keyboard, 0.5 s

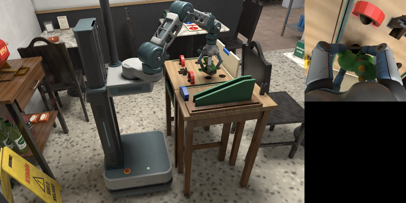R 336 677 1313, -1 100 0, 24 0 97, 65, tips 0 -48 156, 39 0 158, 0 37 158, -48 0 157. Base. Camera 761, -4 58 81, 100 6 0

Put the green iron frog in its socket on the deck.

> a6 f2 w70 q37 x15 middle 1 0 0
